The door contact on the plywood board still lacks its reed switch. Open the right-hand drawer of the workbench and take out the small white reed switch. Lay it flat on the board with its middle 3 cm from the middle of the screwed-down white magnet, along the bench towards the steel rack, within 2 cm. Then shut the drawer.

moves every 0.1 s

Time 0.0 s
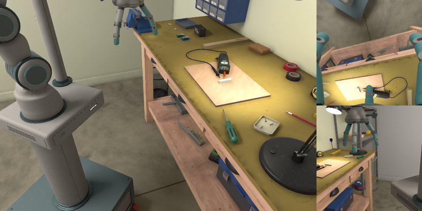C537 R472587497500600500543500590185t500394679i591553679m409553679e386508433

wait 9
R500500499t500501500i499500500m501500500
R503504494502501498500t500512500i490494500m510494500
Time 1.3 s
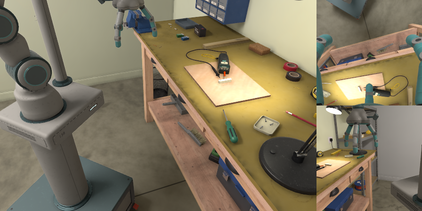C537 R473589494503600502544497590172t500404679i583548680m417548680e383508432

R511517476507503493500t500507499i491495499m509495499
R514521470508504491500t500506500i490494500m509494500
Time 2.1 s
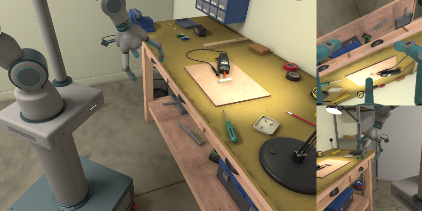C537 R487610467534590528547458578125t500422679i560535679m440535679e364513426

R516527465509504489500t500509500i490494500m510494500
R515525467509504489500t500509500i490494500m510494500e506505518
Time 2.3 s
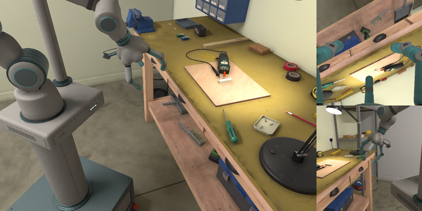C537 R491616459542584533545449573112t500427679i554531679m446531679e364513430

R514523469508504490500t500509500i490494500m510494500e510509517
R514522471508504491500t500511500i490494500m510494500e517509515
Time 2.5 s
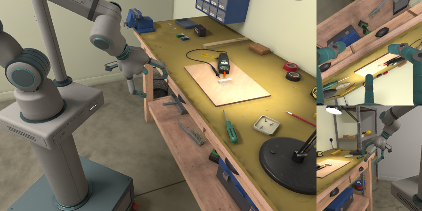C537 R495621452550578538543440568100t500433679i548528679m452528679e367515434

R514522471508504491500t500512500i490494497m510494497
R515523471508504490500t500512500i489494492m511494491
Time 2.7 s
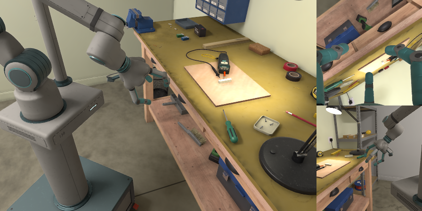C537 R498626446556572541541433562085t500440679i542524678m458524678e372517437

R516525469509504489500t500512500i491495490m508495490
R518525467510504488500t500512498
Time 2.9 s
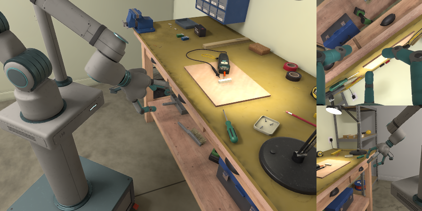C537 R502631439563565544537426556069t500447679i535520672m465520671e381519437

R519525467510504488500t500512492i499499497
R520526467510505488500t500501500i499499499m502499499
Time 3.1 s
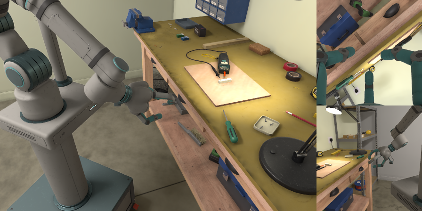C537 R505635434568557546533421551063t500453678i533519669m466519669e391523434

R520526467511505487500t500506501i492496497m508496497
R520526468511504487500t500504495i500501500m500501500
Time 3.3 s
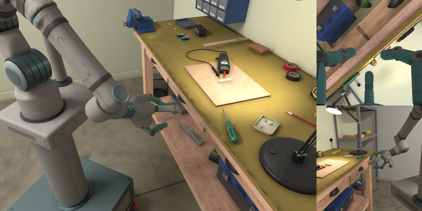C537 R511642424576544548525412541059t500455677i532518668m468518668e401529427

R520525470510504488500t500508496i495498498m504498498
R519523473510505489500t500510494i492495496m508495496
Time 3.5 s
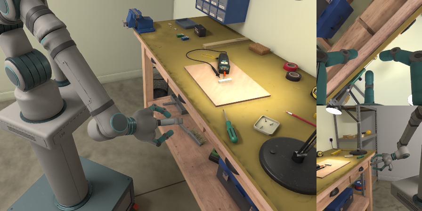C537 R516647417581534549518408534053t500462672i530518668m469518667e410537418

R518521475509505489500t500499497i503501501m497501501
R518520477508504490500t500497497
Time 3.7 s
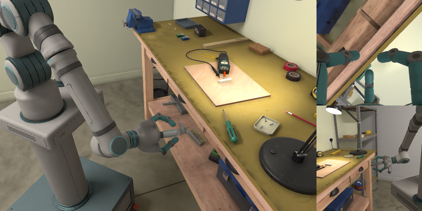C537 R520651411585523548512404526043t500466670i526515665m474515665e416545411

R517518479509503491500
R517517480509503491500
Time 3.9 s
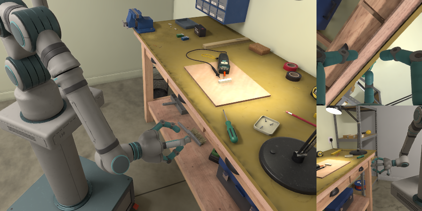C537 R524655406587514547505402520056t500462669i532518668m468518668e421554405

R517517481508504491500
R516517482507504492500
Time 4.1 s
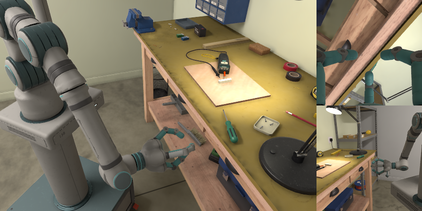C537 R528659401589505545499401514057t500461669i533519669m467519668e425562400

R516517482508503492500
R516517482508503492500
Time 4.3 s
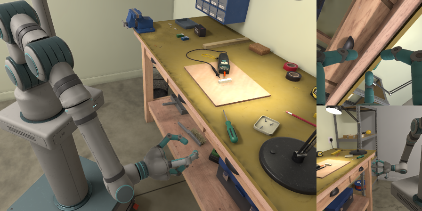C537 R532662396590497543493401508058t500461669i533519669m467519668e429571396

R516517483507503492500e509543491
R517515484507503492500e505545496
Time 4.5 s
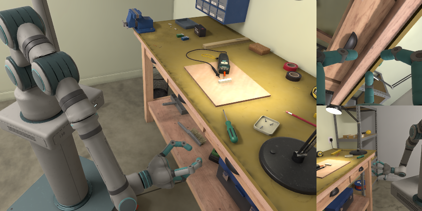C537 R535666392591489540487401503058t500461669i533519669m467519668e431581393

R517515485507503493500e505544497
R517515487507503493500e506542498
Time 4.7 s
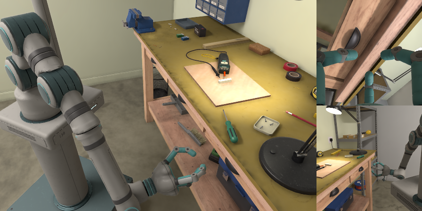C537 R539669388591482538481402498058t500461669i533519669m467519668e432591393

R520514493507503493500e509539500
R522513499506502494500
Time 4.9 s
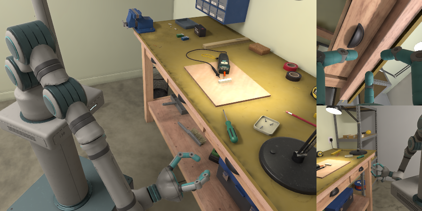C537 R543672385590474534475403494058t500461669i533519669m466519668e434600392

R519509503504501496500
R513505505503501498500
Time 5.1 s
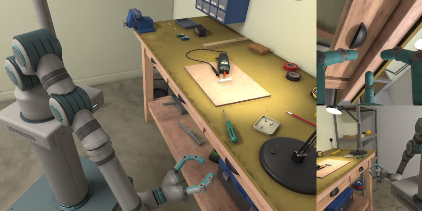C537 R547674385590470533471405491058t500461669i533519669m466519668e436606392

R507502504e507502500
hold
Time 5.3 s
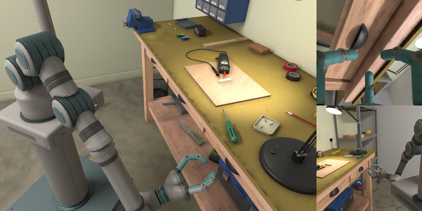C537 R549675386590469532471405490058t500461669i533519669m466519668e437607392

R501499501
hold
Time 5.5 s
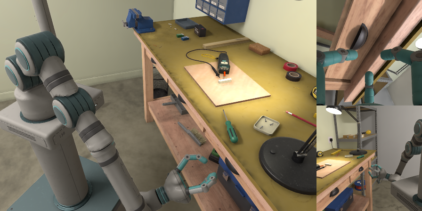C537 R549674386590469532471405490058t500461669i533519669m466519668e438607392

hold
hold
R507499503
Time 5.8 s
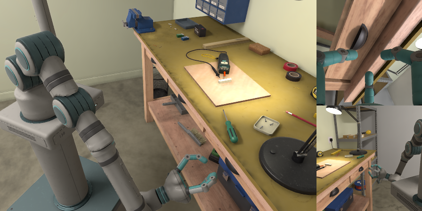C537 R549674386590469532471405490058t500461669i533519669m466519668e438606392

R514497506
R520496508
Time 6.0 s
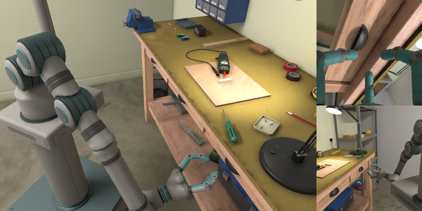C537 R552674387590469532471405490058t500461669i533519669m466519668e439607393

R523496509
R522496509
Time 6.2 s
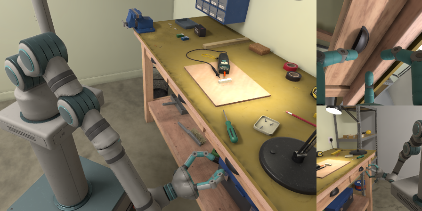C537 R557673389589469532471405490058t500461669i533519669m466519668e441608394

R519497507
R515499506
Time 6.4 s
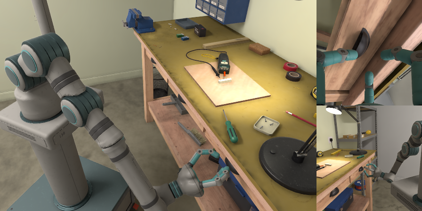C537 R562672391589469532471405490058t500461669i533519669m466519668e443608395

R513499505
R512499504
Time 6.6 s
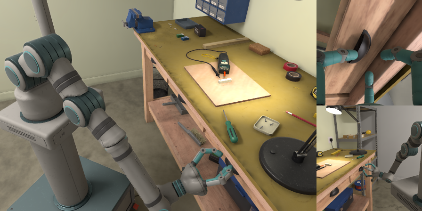C537 R565672392590469532471405490058t500461669i533519669m466519668e444609396

R511499504
R510499504e508499500
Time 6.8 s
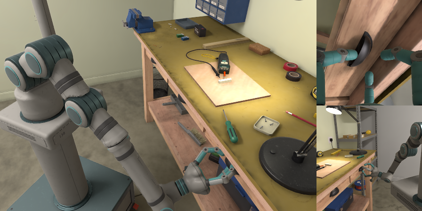C537 R567672393589469532471405490058t500460669i533519669m466519668e445610397

R509500503t500501500e509498499
R505500502
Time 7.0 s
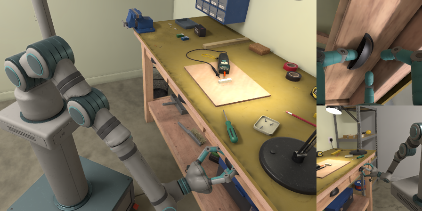C537 R569672394590469532471405490057t500461669i533519669m466519668e447610396

hold
Rt500498501
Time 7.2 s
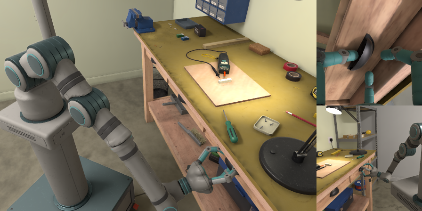C537 R570672394590469532471405490057t500463668i533519669m466519668e447609396

hold
Rt500501499i496498493m504498493
R503499501t500504493
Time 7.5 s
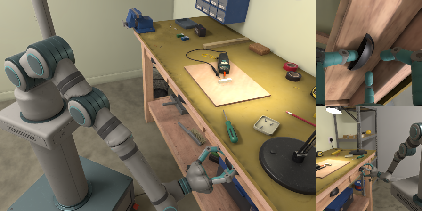C537 R570672394590469532471405490053t500463668i531518665m469518665e447609396

R505499502i496498494m504498494
R505498502t500502495m502499498
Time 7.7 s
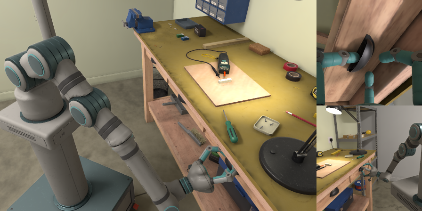C537 R571672394590469532471405490048t500466662i529517662m471517662e448610397

R504497501t500500498i499499499
R503494501t500500499
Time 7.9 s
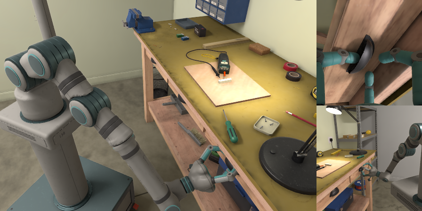C537 R572671395590469532471405490047t500467661i528516661m471516661e448610397

R501492500t500501502i500500499m502499499
R500493500i496498497m504498497
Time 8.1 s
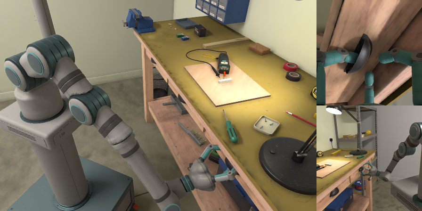C537 R572670395590470532471405490046t500467661i528516661m472516661e448608397

R499495499t500504500i493496496m507496496
R495496498m508495496
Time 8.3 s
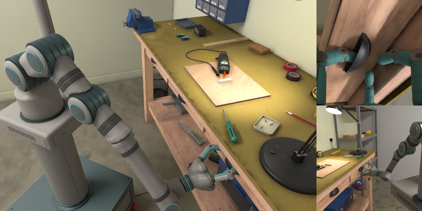C537 R571669395590470532472405490039t500467663i524514658m476514658e448607397

R489497496t500501498i503502502m497502502
R484498494t500502497i505503503
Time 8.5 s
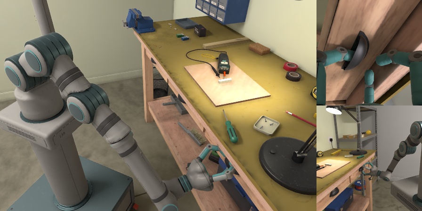C537 R569669394590469532471405490042t500462665i524514659m477513659e447606397

R478500492t500505495
R470501489t500507494
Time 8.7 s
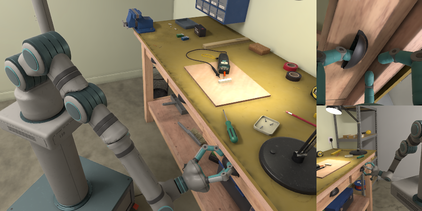C537 R564668392589468532470405489048t500462664i527516661m473516661e446605396

R461501485t500509493
R457501485499500503500t500509493
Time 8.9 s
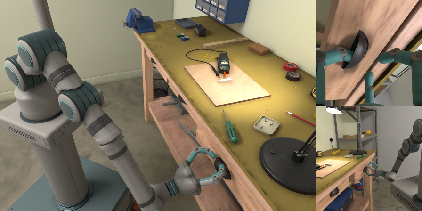C537 R556669389590469532471405490047t500465662i528516661m472516661e443602394

R457501484498500504500t500509494
R458500484498500505500
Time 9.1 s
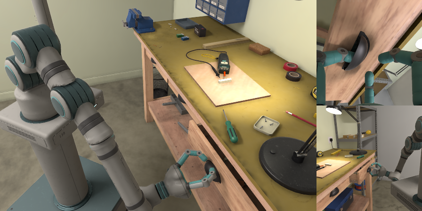C537 R547669386591472532474404491046t500467661i528516661m472516661e439598392

R458500485498500506500
R458499485498500506500t500507496
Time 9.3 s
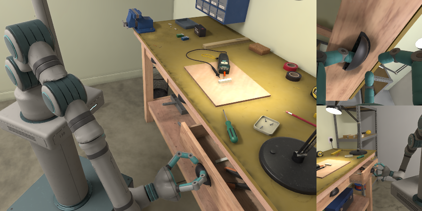C537 R538669383592476532478403492045t500467660i528516661m472516661e434593390

R457499485498499506500
R457499485497499506500
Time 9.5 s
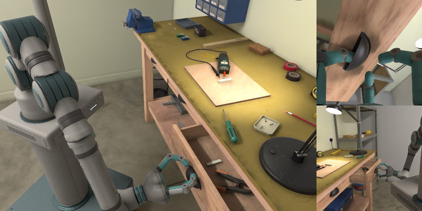C537 R529669380593481532482402493045t500468660i528516661m472516661e430589388

R458499485497500506500
R458499484498500506500
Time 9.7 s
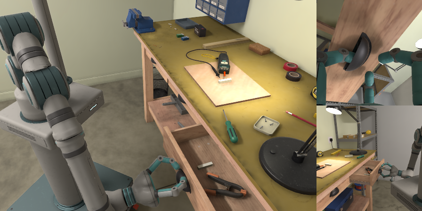C537 R521669377593485532486401495045t500468660i528516661m472516661e425585386

R458499484498499506500
R458498485498499506500
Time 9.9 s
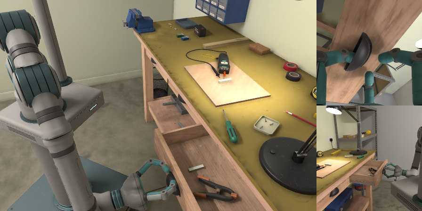C537 R512670374594489533490401496044t500468660i528516661m472516661e420582385

R458498485498500506500t500505497
R459498485497500506500
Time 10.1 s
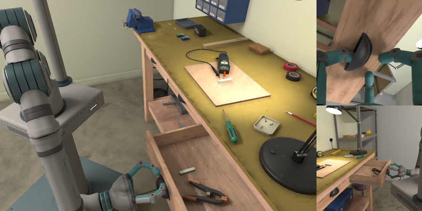C537 R503670370594493533494400497045t500468661i528516661m472516661e416578384

R461498486497499506500
R469499488498499505500
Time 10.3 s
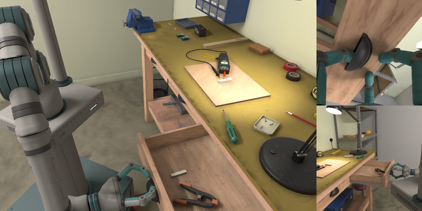C537 R495670368594497533497400499045t500468661i528516661m472516661e411576383

R478499491499500504500
R488498495
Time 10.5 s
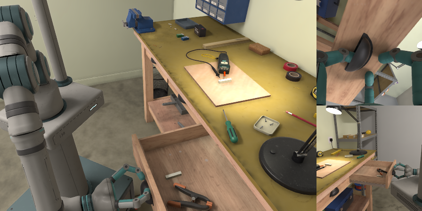C537 R492670366594499533499400499045t500468661i528516661m472516661e409574383

R495498498
Rt500505497
hold
R498499499t500502501i506504508m494503508
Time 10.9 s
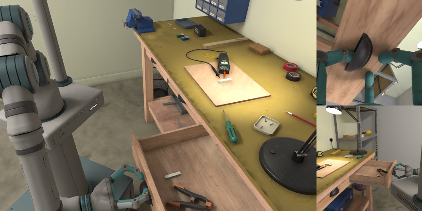C537 R491670366594499533499400499045t500468661i528516661m472516661e408574383

R497501499t500499508
R497503498t500497508
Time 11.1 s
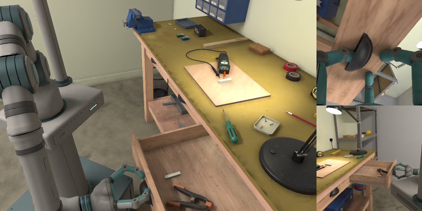C537 R491670366594499533499400500051t500468664i532519666m468518667e408574382

R498505499t500495507
R497506499t500495502i501500501
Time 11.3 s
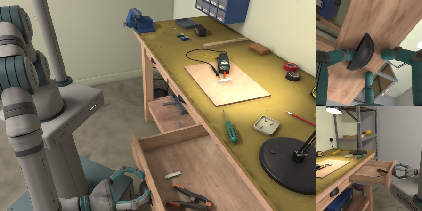C537 R491671366594499533499400500055t500466668i533520668m466519668e408575382

R489505497t500494501
R480502494
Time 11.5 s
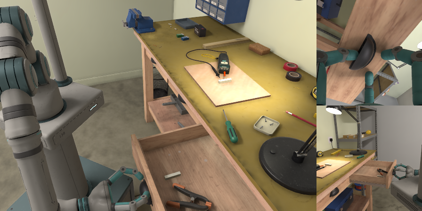C537 R488672365594500533500400500058t500462670i534520669m466519669e407576381

R475499491499499501500t500499499
R475496491498499503500
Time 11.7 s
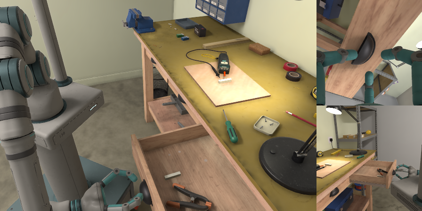C537 R483672363594501534500400500059t500460669i534520669m466519669e404575380

R483490495496498506500
R493484500493497510500
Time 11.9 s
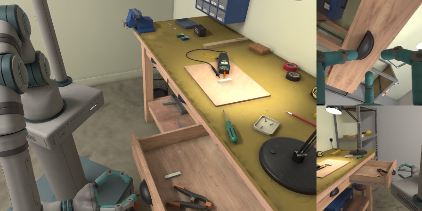C537 R478671362594506534505400503059t500461669i534520669m466519669e402571382

R500476503491495514500
R503471505489494517500e502444526
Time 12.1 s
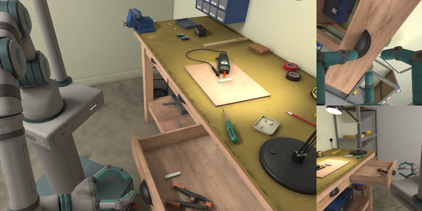C537 R478666363591518536515402510059t500461669i534520669m466519669e402561387

R504468505487494519500e504438529
R505468507487493520500e503441534
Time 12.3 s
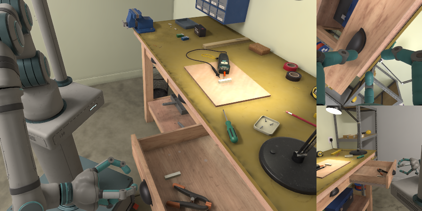C537 R479660364586534537528406520059t500461669i534520669m466519669e402547394

R509470509487492520500e502452540
R513475511487492520500
